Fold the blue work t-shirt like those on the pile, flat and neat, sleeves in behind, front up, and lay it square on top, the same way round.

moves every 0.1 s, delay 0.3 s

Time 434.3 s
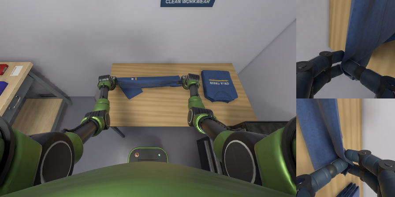C563 R582716408499560580499420560000t500495641i512507644m488508645e569641292 L428717404499559580501580441000t500504640i512491646m488491645e442643288 E500562

R500512486498500500500 L500511486497500500500
R500511486497500500500 L500511486
R500511485 L500511486498500500500
R500510486498500500500 L500511485498500500500
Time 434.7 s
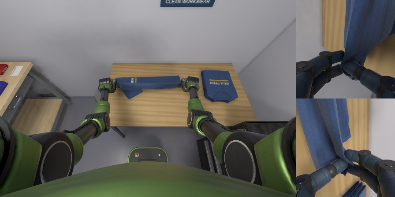C563 R582721403500562578499422562000t500495641i512507644m488508645e568643290 L428721400499561579501579439000t500504640i512491646m488491645e442645285 E500562

R500510486498500500500 L500510486497500500500
R500509486498500500500 L500510486
R500510485497500500500 L500510486498500500500
R500509486 L500510486498500500500
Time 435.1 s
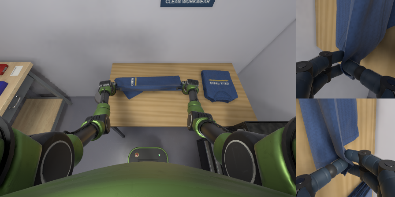C563 R582725399500564577499423564000t500495641i512507644m488508645e568644288 L428726395499564577501577436000t500504640i512491646m488491645e442646283 E500562

R500509487498500500500 L500509486497500500500
R500509487498500500500 L500509486
R500509487497500500500 L499508486497500500500
R500508486 L499508487
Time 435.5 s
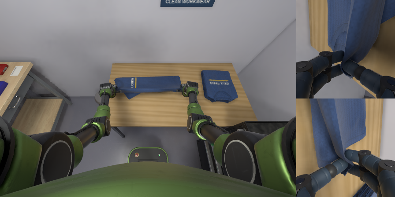C563 R582729394500566575499425566000t500495641i512507644m488508645e568645285 L428729391499566575501575434000t500504640i512491646m488491645e442647281 E500562

R500507487498500500500 L500507487498500500500
R500507487498500500500 L500508487498500500500
R500507488498500500500 L500507487498500500500
R500507488498500500500 L500507488498500500500
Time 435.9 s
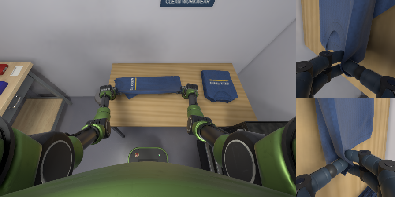C563 R582732390500569573499427569000t500495641i512507644m488508645e568646283 L428733387499568573501573432000t500504640i512491646m488491645e443648279 E500562

R500507488498500500500 L500507489498500500500
R501506489498500500500 L500506489498500500500
R501506489498500500500 L499506489498500500500
R500505490498500500500 L499506489498500500500
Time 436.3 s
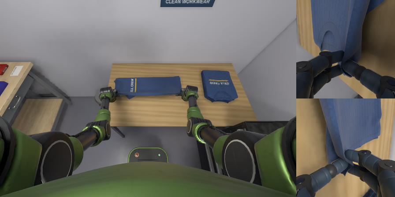C563 R582735386500570571499429570000t500495641i512507644m488508645e568647281 L428736382499570572501572430000t500504640i512491646m488491645e443649277 E500562

R500505489498500500500 L500506489498500501500
R500505490498500500500 L500505489498500501500
R500505490 L500504490498500500500
R500505491498500500500 L500504491
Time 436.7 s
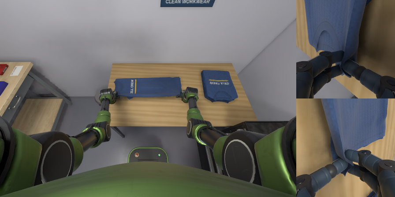C563 R583738383500572569499431572000t500495641i512507644m488508645e567648280 L428738379499571570501570429000t500504640i512491646m488491645e443650275 E500562

R500504491 L500504491499500500500
R500503492 L500504491499500500500
R500503492499500500500 L500504492498500500500
R500503492 L500503493
